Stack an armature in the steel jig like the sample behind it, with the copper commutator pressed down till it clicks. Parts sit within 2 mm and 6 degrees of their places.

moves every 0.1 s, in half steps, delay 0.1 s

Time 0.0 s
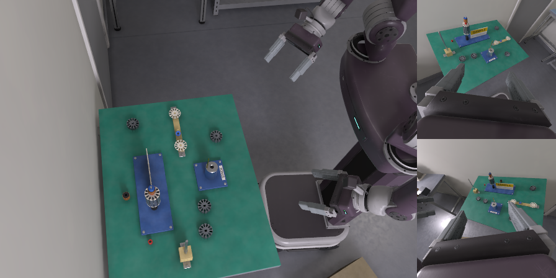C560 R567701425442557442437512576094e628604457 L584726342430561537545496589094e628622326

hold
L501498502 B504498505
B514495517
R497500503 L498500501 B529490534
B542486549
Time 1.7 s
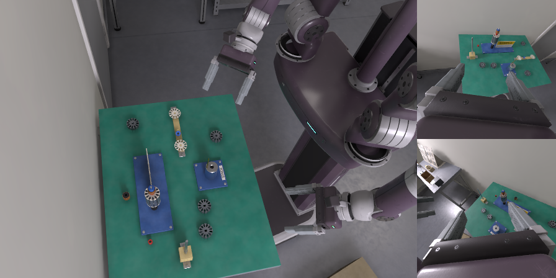C560 R524700398465557426414512550094e570604449 L569726326422561511512496599094e615622325

hold
hold
hold
hold
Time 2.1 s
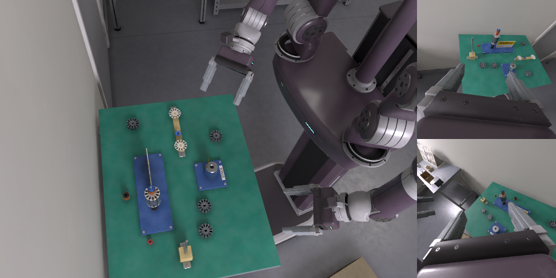C560 R523701397465557426414512550094e570604449 L568726326422561511512496599094e615622325

R501498502
R493502504499506496500
R481504509498516491500
R470508519496530484500
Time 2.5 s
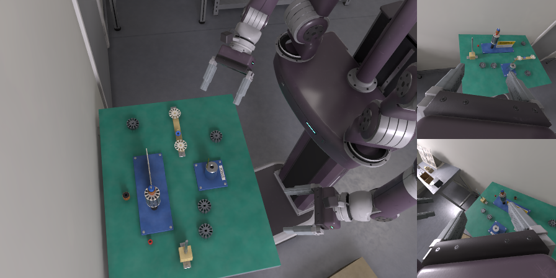C560 R522701398464558427416514553094e569604449 L568726326422561511512496599094e615622325

R462512527493542480500
R453516537491554473500
R448522548486566465500
R445528560482578460500e488506497
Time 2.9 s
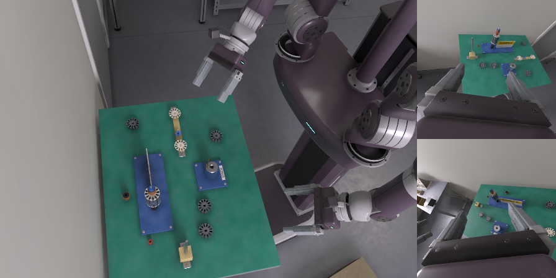C560 R513704404452561437441530575094e567605448 L568726326422561511512496599094e615622325

R449532569478588457500e490508497
R456538579473600454500e490510497 Le500500500
R466544588467612452500
R480548590461620450500
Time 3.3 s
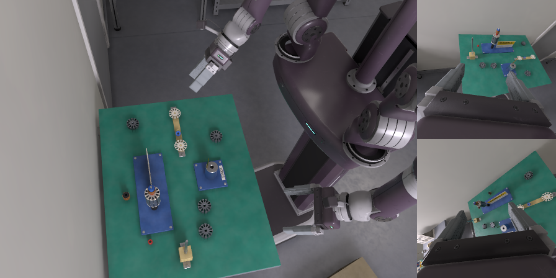C560 R503711419440570462510554584094e564606448 L568726326422561511512496599094e615622326

R499554589456628449500
R516556579451634450500
R532558566447642451500
R545556549446648455500
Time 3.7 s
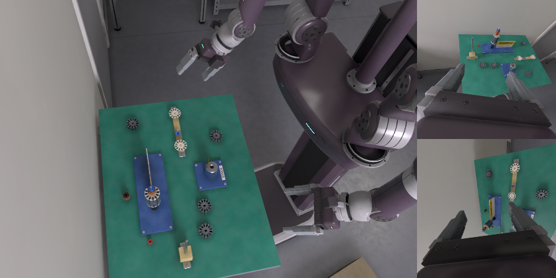C560 R504723435447584491583554516094e558609447 L568726326422561511512496599094e615622325

R554556531445652457500
R558550507442654460500
R555544486442654462500
R546534467441652464500
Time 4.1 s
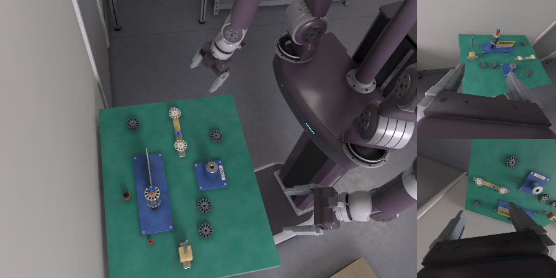C560 R514734440471596499551515415094e553612445 L568726326422561511512496599094e615622325

R532526450443650464500e482520499
R513516441443644466500e472514497
R494508436444638471500
R477502438445632473500
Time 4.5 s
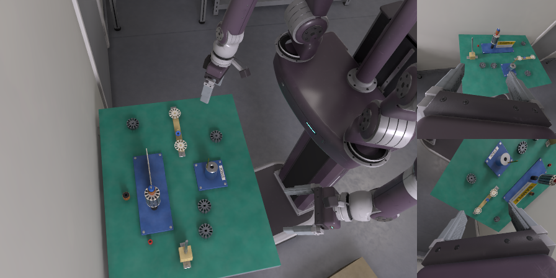C560 R520739429486597482448477418094e550617445 L568726326422561511512496599094e615622325

R465496445447624474500
R456490455448614476500
R449488466451604481500
R446486476455594484500
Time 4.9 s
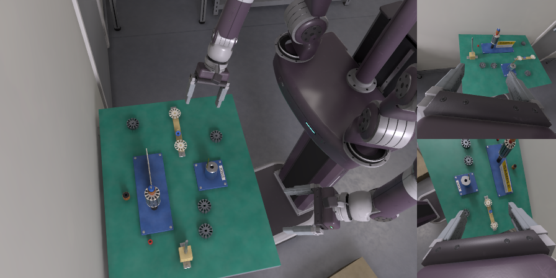C560 R512738418478590463403476499094e546620445 L568726326422561511512496599094e615622325

R448486484460582487500
R452486494465568491500
R461488500471554492500
R468490502476542496500
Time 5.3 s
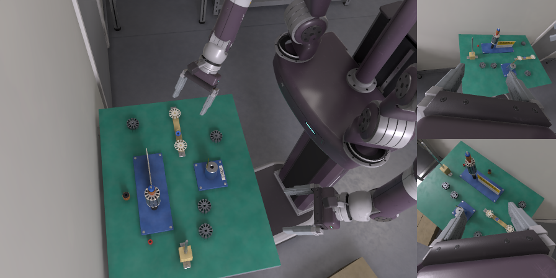C560 R501736415462582456418492556094e545623445 L568726326422561511512496599094e615622325

R479494503484530498500
R489496503492518500500
hold
hold
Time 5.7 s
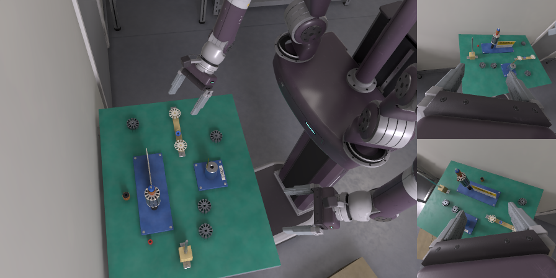C560 R497735415455578456430500572094e544624445 L568726326422561511512496599094e615622325

R502498501500500500500
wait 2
R499504502 L502504501
R499514502e494512500 L502514501e499514502
R501524502e496524499 L499524502e501526504
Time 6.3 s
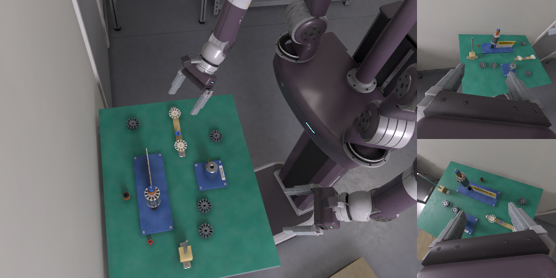C560 R497736415455578456430500572094e544625445 L568726326422561511512496599094e615622325

R502534501e500534500 L499534502e499534504
R502542501e498542499 L501542502e501542498
R502552501e494550498 L502550501e500550494
R501552502e496552501 L502552501e500552494
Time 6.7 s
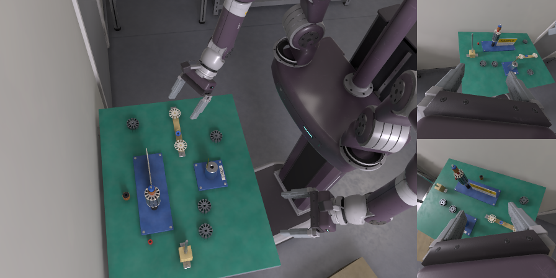C560 R497743415455578456430500572094e543631445 L568734326422561511512496599094e615629325

R501550502e498550499 L500550500e499550498
R499544502e502546501 L499544502e499546502
R500546500e500546500 L501544502e500546500
R502546501e500546500 L501546502e500546500
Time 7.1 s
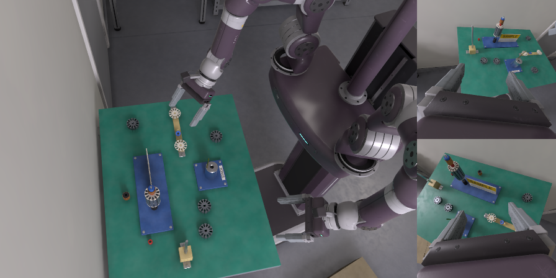C560 R497754415455578456430500572094e542642445 L568744326422561512512496599094e615640324

R502546501e500546500 L502546501e500548500
R499542502e502544501 L502544501e499544502
R501544502e502546501 L502544501e500546500
R501544502e502546501 L501544502e499546502
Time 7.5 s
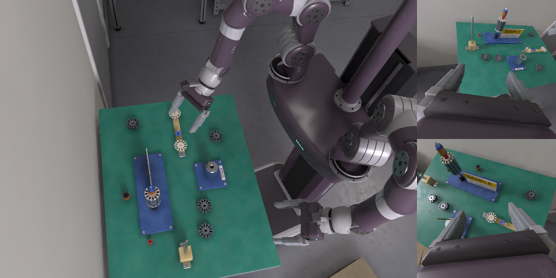C560 R497763415455578456430500572094e542652445 L568754326422561511512496599094e615650324

R502544501e500546500 L501544502e499544502
R500542500e500544500 L500542500e499544502
R500544500e500546500 L500544500e500546500
R499544502e500546500 L502544501e500546500
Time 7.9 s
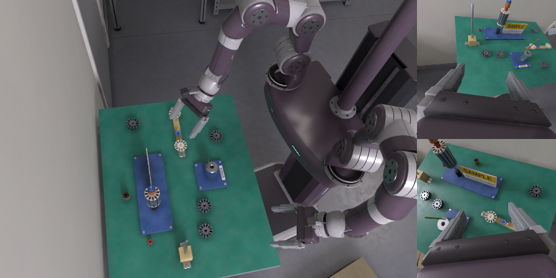C560 R497773415455578456430500572094e543662445 L568764326422561511512496599094e615659324

R501546502e500546500 L501544502e500546500
R502542501e502542501 L501540502e499542502
R502542501e500544500 L499542502e500544500
R501540502e500542500 L500542500e500544500
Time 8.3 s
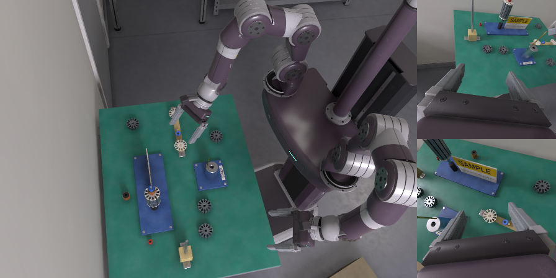C560 R497783415455578456430500572094e543671445 L568773326422561511512496599094e615669324

R501538502e502540501 L502538501e501540502
R500528500e508532502 L502528501e502530509
R502518501e506522502 L502518501e502520509
hold
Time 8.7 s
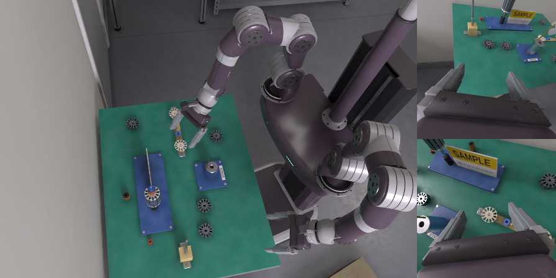C560 R497790415455578456430500572094e543679445 L568781326422561511512496599094e615677325

hold
hold
hold
hold
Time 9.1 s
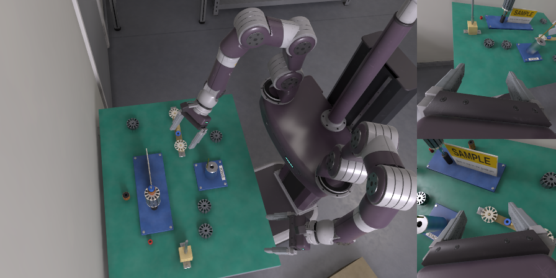C560 R497791415455578456430500572094e544680445 L568782326422561511512496599094e615678325

L486494498
L472490497500500500460
L458486493498496499460
L447482488498492499460
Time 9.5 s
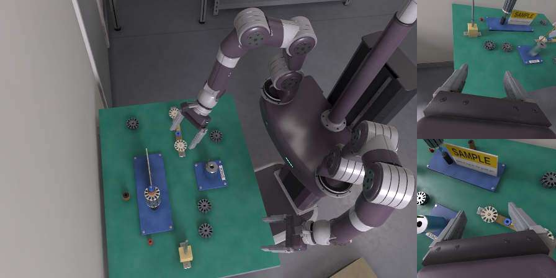C560 R497791415455578456430500572094e544680445 L564781325422562511511496599064e613677326

L428476483499492498482
L410472480499490498500
L402468480498490499500
L400466480496490499500
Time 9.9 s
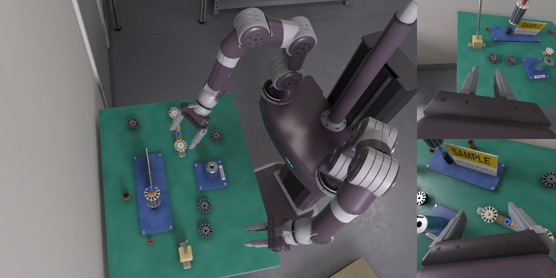C560 R497791415455578456430500572094e544680445 L547776321423563506505497600036e604673333

L404466479496488499500
L408468480498488499500
L420474481498490499500
L430478484498492499500
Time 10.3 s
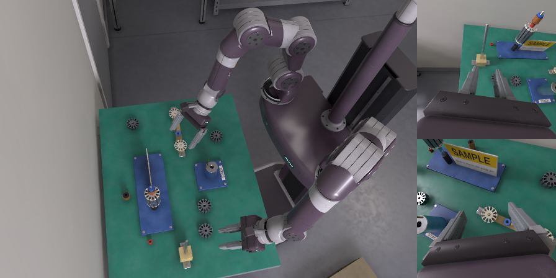C560 R497791416455578456430500572094e544680445 L527770317423564499497499600036e595671339

L437484488498494499500
L443488489498496499500
L461492492
L476494496499498502500
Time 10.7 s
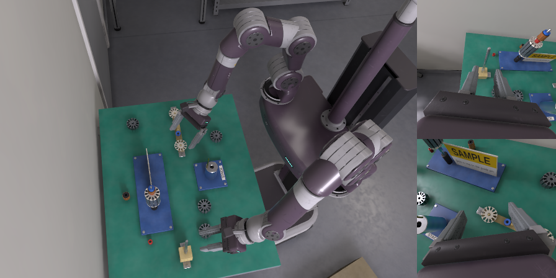C560 R497791416455578456430500572094e544680445 L514767315424565496494500600036e589672341

L490498497
hold
L500498500
hold
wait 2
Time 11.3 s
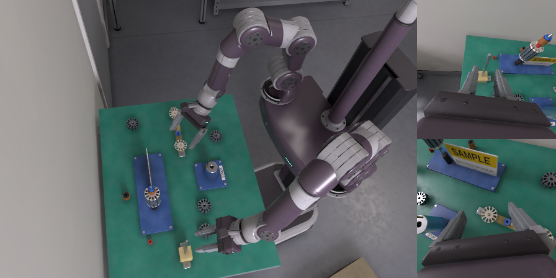C560 R497791416455578456430500572094e544680445 L512767314424564495493500600036e587673341

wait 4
L503496503
hold
hold
hold
L488506499
L476510498
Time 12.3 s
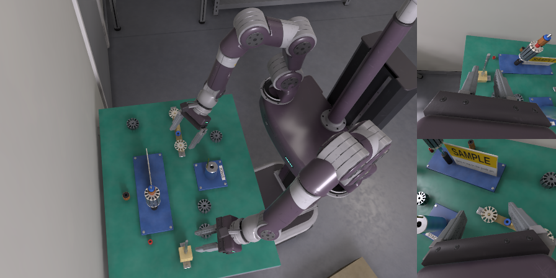C560 R497791416455578456430500572094e544680445 L512767314424564495493500600036e588672341

L465512499
L461508498500498500500
L469506498
L482500499
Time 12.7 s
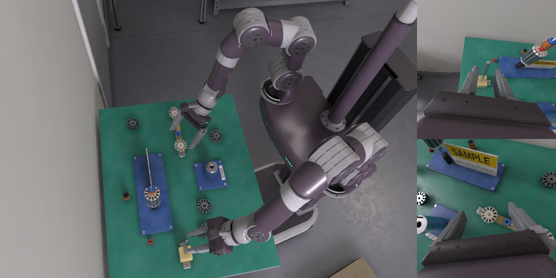C560 R497791415455578456430500572094e544680445 L505770314424565495493500600036e583676340

L492498500
hold
L500498500
L500498500500500500464
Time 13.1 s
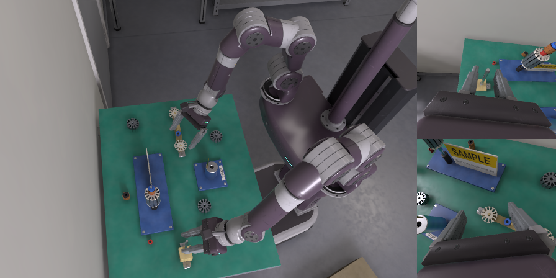C560 R497791416455578456430500572094e544680445 L502770314424565494492500600036e581677340

hold
hold
hold
hold
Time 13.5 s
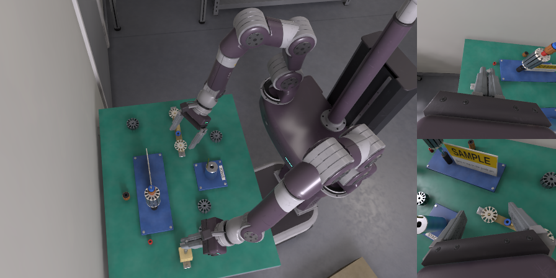C560 R497791415455578456430500572094e544680445 L502770313424565494492500600007e581677340

hold
L503482503
L503462503
L501442502
L503432505
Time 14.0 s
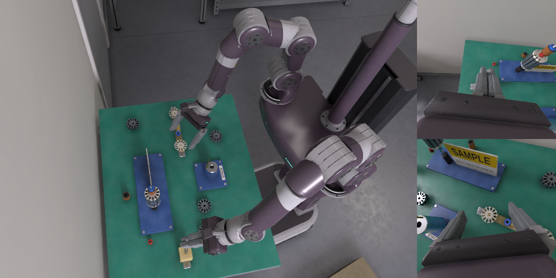C560 R497791415455578456430500572094e544680445 L502766313424565494492500600007e582674341

L507432514
L511442521500504500500
L517464531500512500500
L522482541500520500500
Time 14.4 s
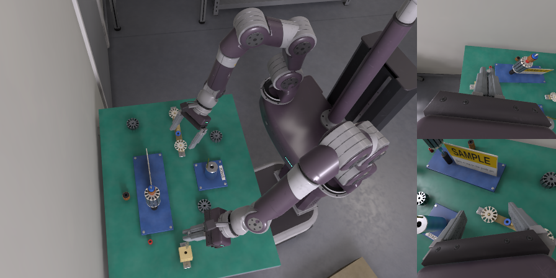C560 R497791416455578456430500572094e544680445 L503753316424565495493500600007e589667345

L533492564500530500500
L543492586502536501500
L551492598502538501500
L553494597500538500500
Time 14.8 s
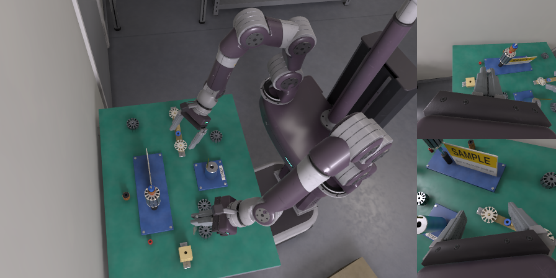C560 R497791415455578456430500572094e544680445 L509751328424565509512500599007e594663349

L542496577500536500500
L529498555502532501500
L522498543502528501500
L524496542502524501500
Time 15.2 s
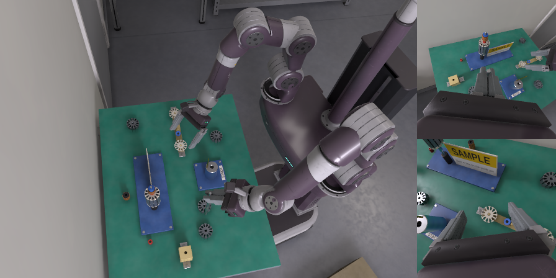C560 R497791416455578456430500572094e543680445 L517750344428564527535500594007e598660352

L529494553500520500500
L534494561500516500500
L528496549500510500500
L518498532500506500500
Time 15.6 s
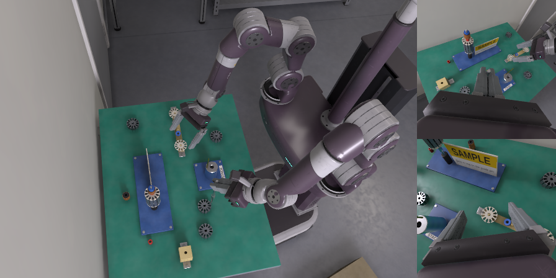C560 R497791415455578456430500572094e544680445 L523749354433564537548500588007e601659355

L509498515500504500500
L504498507
L503498503502502501500
hold
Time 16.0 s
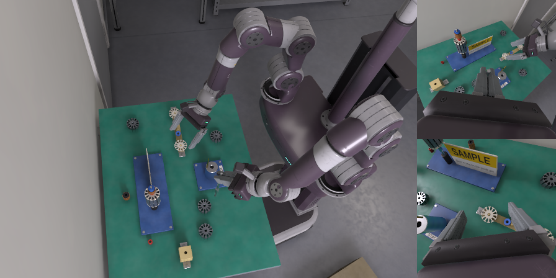C560 R497791416455578456430500572094e543680445 L525749359434565539551500586007e603658357

hold
hold
hold
L500500515
L500500533
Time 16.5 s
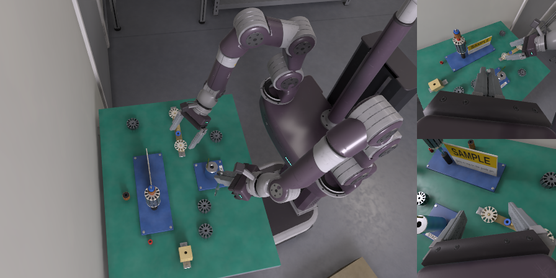C560 R497791416455578456430500572094e544680445 L525749359434564539551500586007e603659356

L497502557
L495502573498500499500
L495504583
L495502583
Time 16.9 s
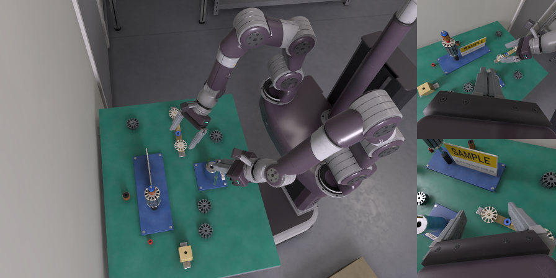C560 R497791416455578456430500572094e544680445 L524750372434565539551500586007e604659360

L496502571e497500520
L497502557
L500500537
L501500521
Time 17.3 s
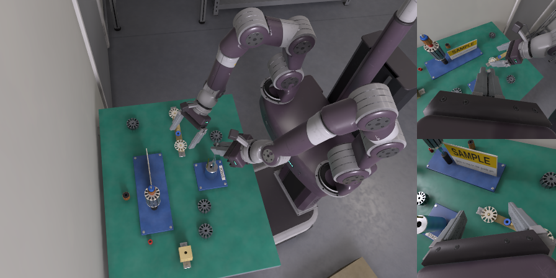C560 R497791416455578456430500572094e543680445 L522751386434565539551500586007e604659365

L502500509
L501502504
L501504502
L502508501
